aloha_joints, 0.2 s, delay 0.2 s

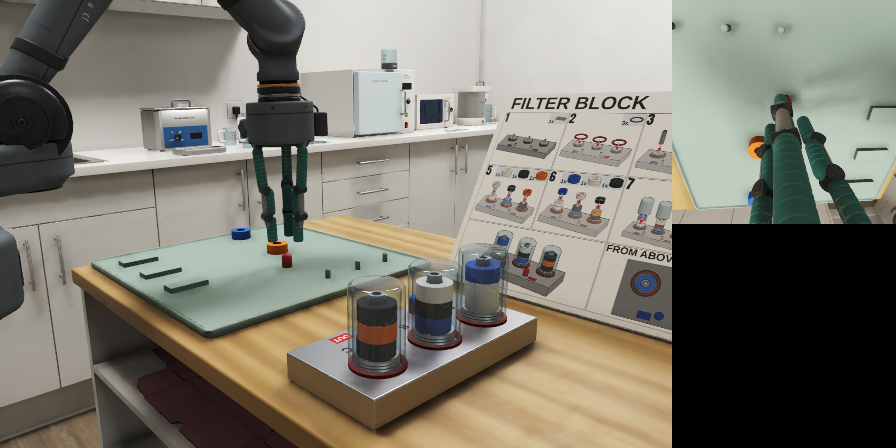R joints -26 36 24 110 -15 53 22, 540 8 64, 1 -1 -100, -71 -70 0, 30. Torso joints 719. Base. Camera 40 -687 267, 64 74 -22, 75 -66 -2
[-0.450, 0.621, 0.411, 1.921, -0.254, 0.931, 0.383, 0.24, 0.719, 0.000, 0.000, 0.000]

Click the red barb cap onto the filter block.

[-0.455, 0.638, 0.422, 1.955, -0.236, 0.878, 0.385, 0.24, 0.719, 0.000, 0.000, 0.000]
